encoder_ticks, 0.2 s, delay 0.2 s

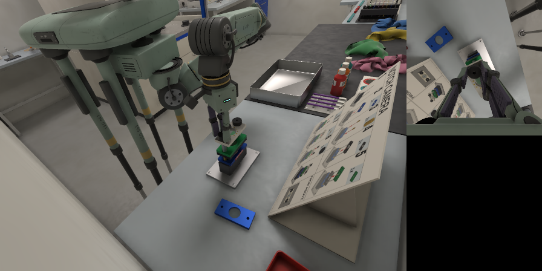R joints -44 115 60 124 53 98 37, 510 -152 172, 0 0 -100, -81 58 0, 26. Torso joints 611. Base. Camera 722 -530 532, -46 62 -64, 86 48 -16
1542,3359,2735,3458,2647,3160,2467,26,611,0,0,2048

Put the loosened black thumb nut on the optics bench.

1547,3360,2736,3455,2646,3162,1826,22,610,0,0,2048
